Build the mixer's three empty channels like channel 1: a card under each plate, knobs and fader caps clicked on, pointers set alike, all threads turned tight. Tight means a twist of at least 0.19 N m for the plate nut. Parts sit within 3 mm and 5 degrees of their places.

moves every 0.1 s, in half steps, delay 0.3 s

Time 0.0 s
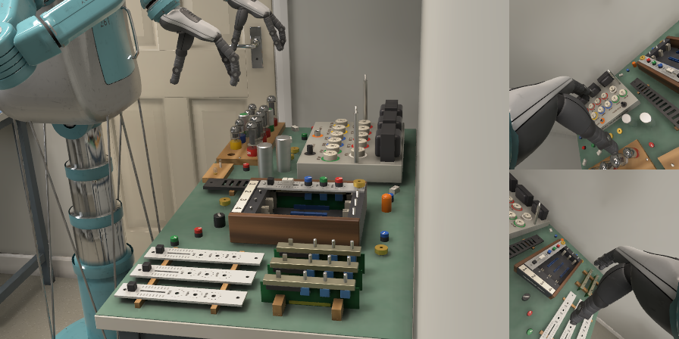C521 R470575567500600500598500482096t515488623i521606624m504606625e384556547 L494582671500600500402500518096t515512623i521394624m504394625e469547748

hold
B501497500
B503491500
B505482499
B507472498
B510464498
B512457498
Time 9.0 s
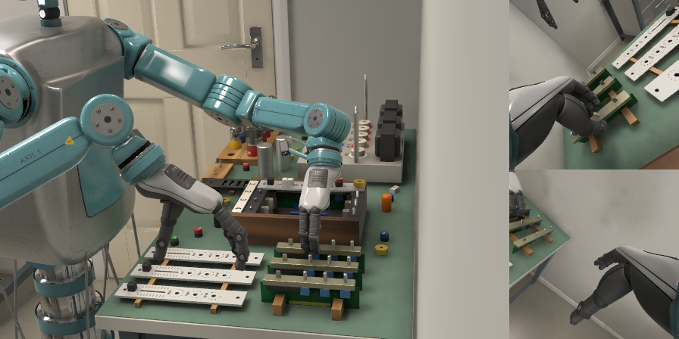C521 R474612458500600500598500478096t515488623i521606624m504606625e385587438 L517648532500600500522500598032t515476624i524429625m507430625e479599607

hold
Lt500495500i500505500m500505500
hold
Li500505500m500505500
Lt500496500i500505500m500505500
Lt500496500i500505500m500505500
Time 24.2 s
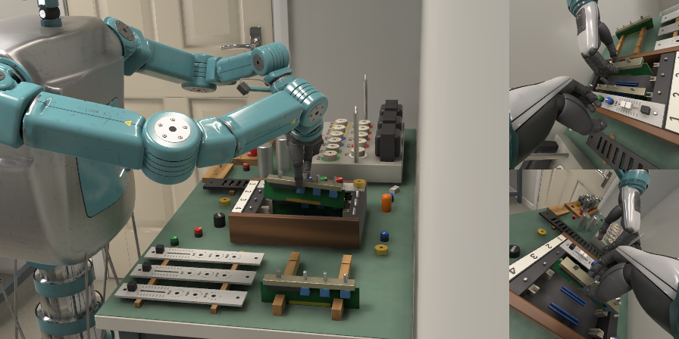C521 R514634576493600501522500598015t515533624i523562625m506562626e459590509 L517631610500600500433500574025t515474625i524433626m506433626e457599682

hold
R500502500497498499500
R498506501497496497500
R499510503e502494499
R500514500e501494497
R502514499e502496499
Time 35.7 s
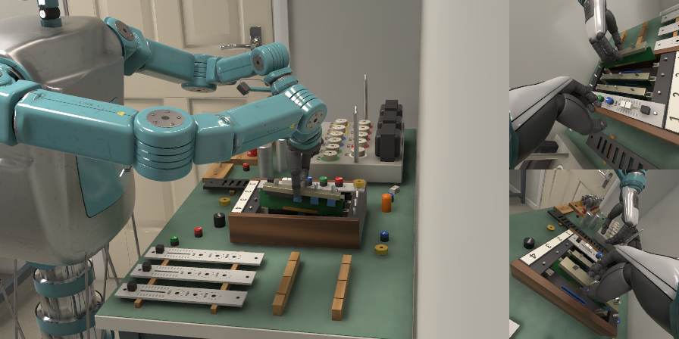C521 R513634565492600501521500598015t515532624i523562625m507562626e459584496 L517630610500600500433500574025t515474625i524433626m506433626e457599682

R500514500
R500514500
R500512500
R502510499
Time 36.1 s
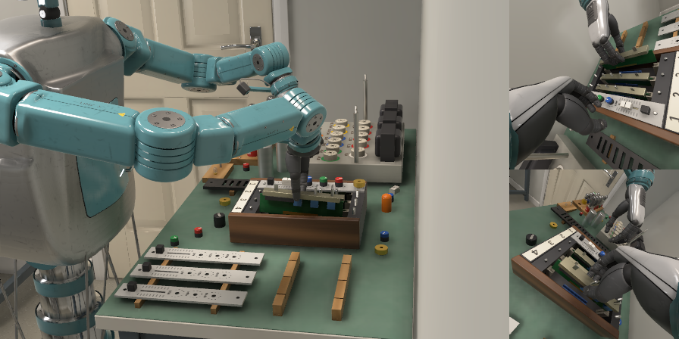C521 R512636566493600499519502598015t515533624i523562625m507562626e459585497 L517630610500600500433500574025t515474625i524433626m506433626e457599682

R504506498
R506504500
R504504500500500496500
R498506501499500492500
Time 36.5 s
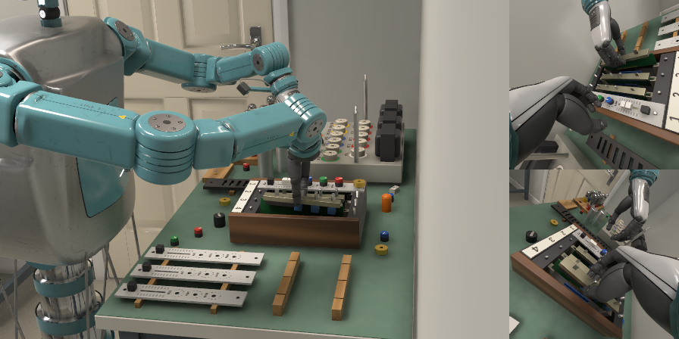C521 R513639566493600499519502598015t515533624i523562625m507562626e459586497 L517630610500600500433500574025t515474625i524433626m506433626e457599682

R496508500498500490500
R496508500499500492500
R496510500500500494500
R496510502498500496500
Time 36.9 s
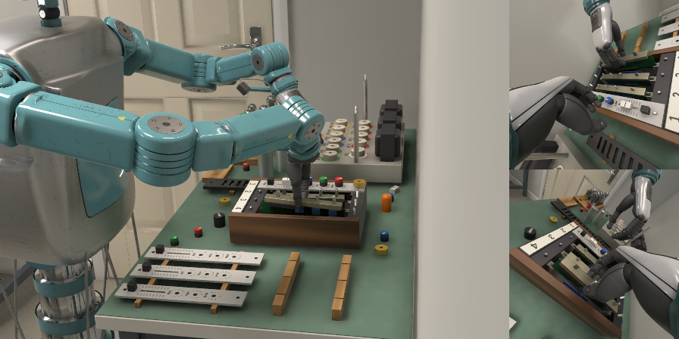C521 R513640566497600498519502598015t515532624i523562625m507562626e459587497 L517630610500600500433500574025t515474625i524433626m506433626e457599682

R496512502
R498512501
hold
hold
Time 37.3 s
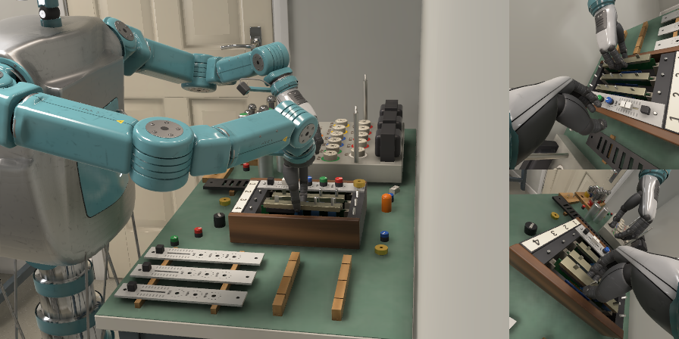C521 R512642566501600498520502598015t515532624i523562625m507562626e458588495 L517630610500600500433500574025t515474625i524433626m506433626e457599682

R498500501
hold
Rt500515496i499493498m499491497
Rt500505499i500498499m500497499
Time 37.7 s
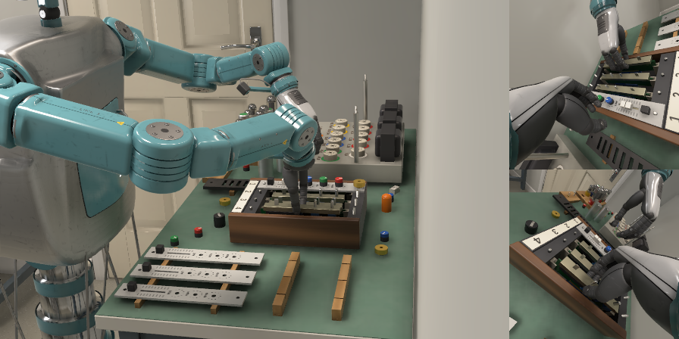C521 R512644566501600497520502598015t515532624i523562625m507562626e458588495 L517630610500600500433500574025t515474625i524433626m506433626e457599682

Rt500499500i500501500m500501500
Rm500502500
Rt500499500i500502500m500502500
Rt500498500i500502500m500502500
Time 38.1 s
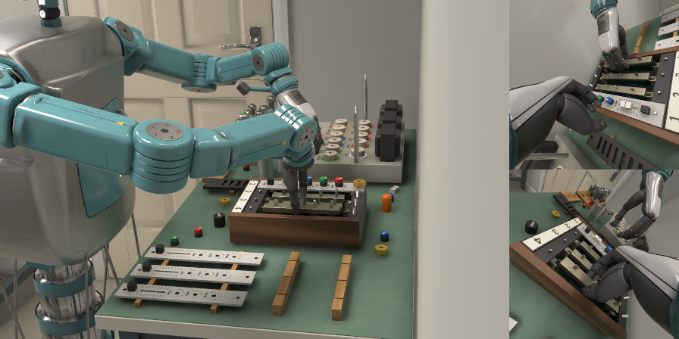C521 R512644566501600497520502598016t515531625i524563625m507562626e458589495 L517630610500600500433500574025t515474625i524433626m506433626e457599682

Rt500496500i500504500m500503500
Ri500502500m500503500
Rt500496500
Rt500496500i500499500
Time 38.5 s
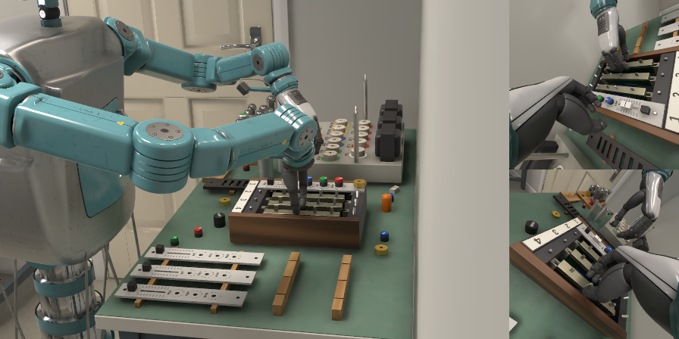C521 R512644566501600498519502598020t515530625i524565625m507565626e458589495 L517630610500600500433500574025t515474625i524433626m506433626e457599682

Rt500496500
Rt500496500
Rt500496500
Rt500495501
hold
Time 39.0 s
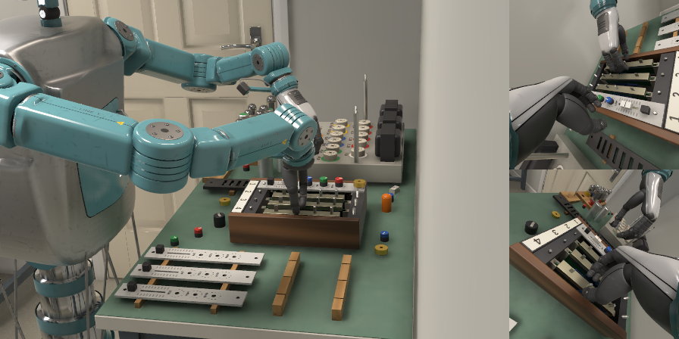C521 R512644566501600498519502598023t515528624i524566625m507567626e458588495 L517630610500600500433500574025t515474625i524433626m506433626e457599682

R501498497 L497500497t500502500i499498500m500498500
R500480496 L486502486500506500500t500507500i499492500m500493500
R497462488500504500500e501474476 L472504470500512500500t500513500i500487500m500487500
R489460457502516499500t500499500m500500499e490470439 L456506451500520500500
R478470422500528500500t500502500 L441508438500526500500
R472480401500534500500t500503500 L433510428501530502500
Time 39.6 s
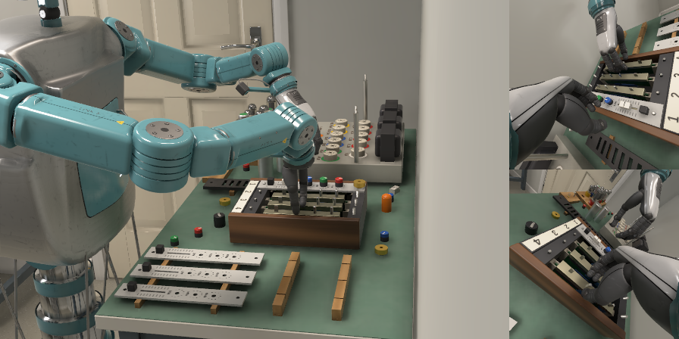C521 R512642566501600497519503598026t515525624i524566625m507568626e458588494 L516631609500600500434500575030t515476625i524431626m506430626e457599682

R469490394503536501500 L429512423501530502500
R471492393503536501500i500501500 L429510423500532500500
R470492391501536502500e436484410 L427510424498532501500
R471492393501536502500e431482418 L427510424498532501500
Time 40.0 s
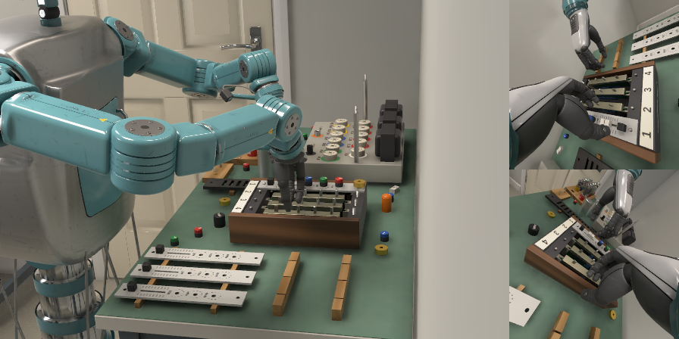C521 R508635551501600497537502593026t515526625i524566625m507567625e453582477 L504632596500600501449500586051t515486625i524420626m506420626e458603678

R472492392501538502500e425486425 L427512424500532500500
R472492392500538500500m499499500e422488433 L429510423500532500500
R470494391500536500500e419488441 L429510423500530500500
R470492391501536502500e418486448 L430512425501530502500
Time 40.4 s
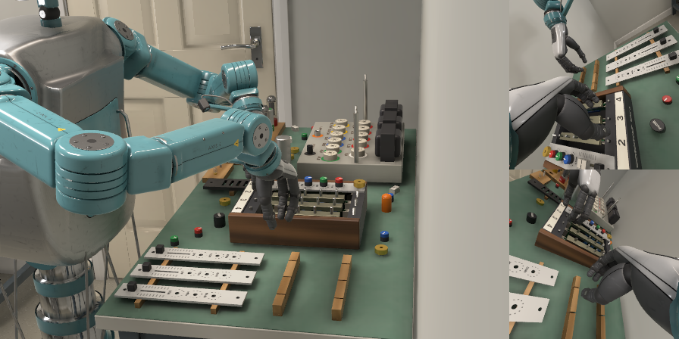C521 R501634528500600499560501580025t515527625i524567625m507567625e438580457 L488635580500600500470500595052t515487625i524420626m506420626e462609668

R471492395501536502500 L428516426501532502500
R475494404500532500500 L433524428498532501500
R476496417500528500500 L441534436498530501500
R480496432500522500500 L452546453500526500500
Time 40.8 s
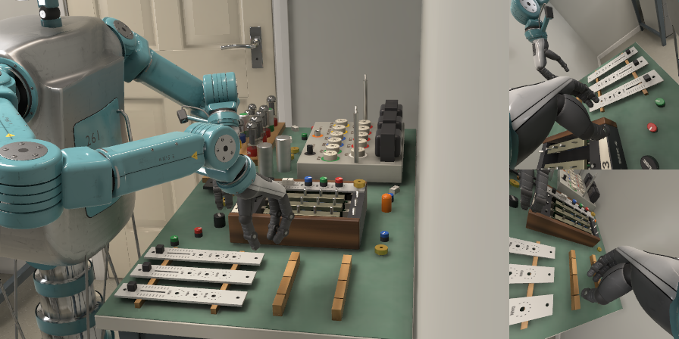C521 R494632505500600500580500560025t515527625i524567625m506567625e421577444 L473637564500600501493499600052t515487625i524420626m506420626e466615654

R486496450500516500500 L467550468500520500500
R494498474500510500500 L484544483498514501500
R499500492 L495536493498508501500
L500520500
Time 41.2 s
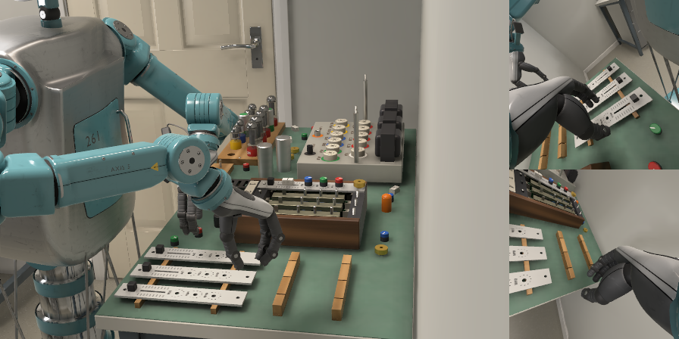C521 R489631487500600500591500542025t515527625i524567625m506566625e406575438 L460644551500600501515499599052t515487625i524420626m506420626e466620641

L501506502
hold
hold
hold
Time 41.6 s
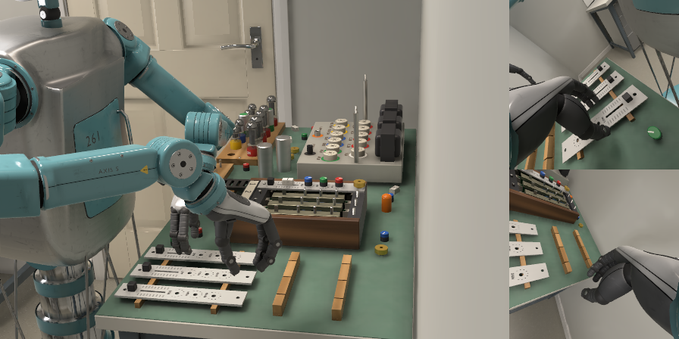C521 R488630483500600500593500538025t515527625i524567625m506566625e404575438 L458652548500600500522500598052t515487625i524420626m506420626e464623640

hold
R501500502
hold
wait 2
L500510500
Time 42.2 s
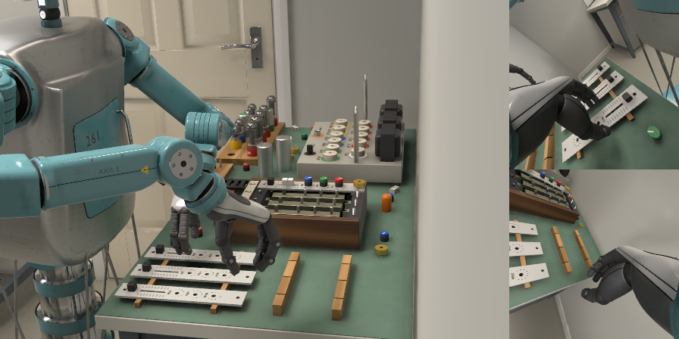C521 R488630484500600500593500538025t515527625i524567625m506566625e404575438 L458652549500600500522500598052t515487625i524420626m506420626e464623640

L500520500
L500526500500502500500
L500526500
L500522500
L500516500
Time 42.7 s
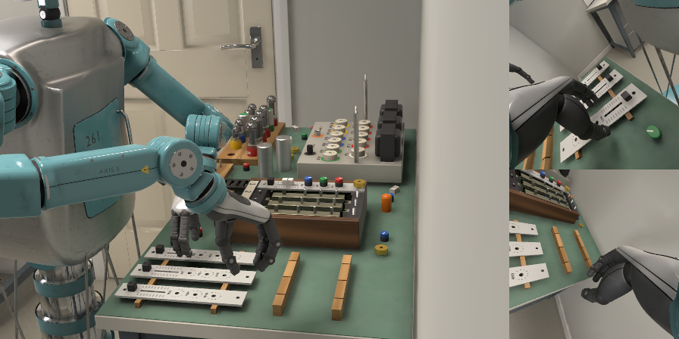C521 R488631484500600500593500538025t515527625i524567625m506566625e404575438 L458654548500600500522500598052t515487625i524420626m506420626e464623641

L500510500
hold
hold
hold
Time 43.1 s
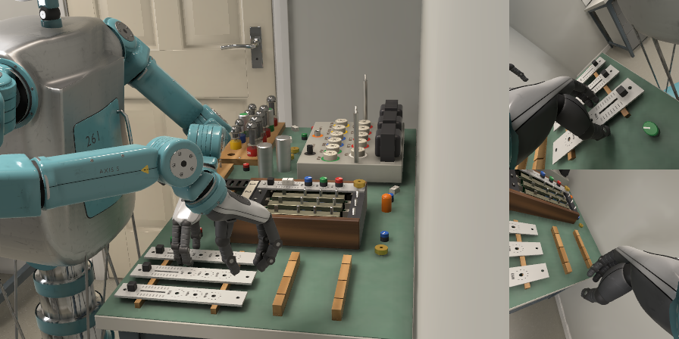C521 R488631484500600500593500538025t515527625i524567625m506566625e404575438 L458659549500600500522500597052t515487625i524420626m506420626e462624641

L500498500t500492500i500505500m500505500
hold
L501498497i500506500m500505500
Lt500499500i500506500m500505500
Li500501500m500505500
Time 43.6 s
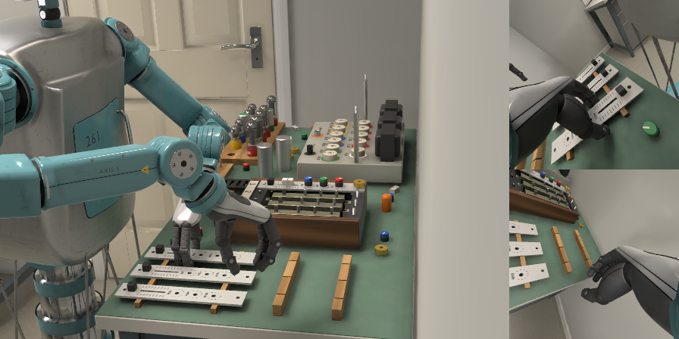C521 R488631484500600500593500538025t515527625i524567625m506566625e404575438 L458659549500600500522500597046t515483625i524422626m506422626e462625641

Lt500498499i499502499m500501499
Lt501487498i499505499m500503499
Lt502478495i499509498m500507497
Lt502474493i499512497m500511496
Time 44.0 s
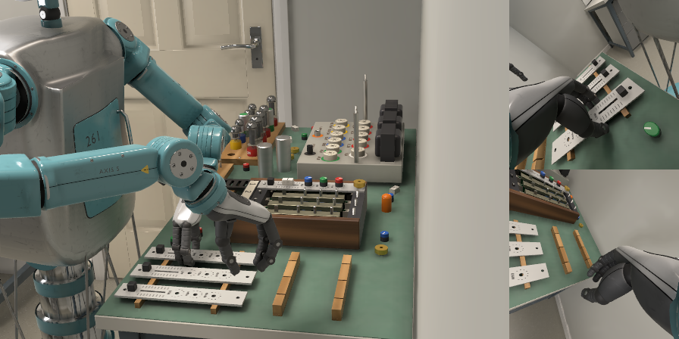C521 R488631484500600500593500538025t515527625i524567625m506566625e404575438 L458659548500600500522500597041t515482625i524426626m506427626e462625641

Li499513497
hold
hold
hold
hold
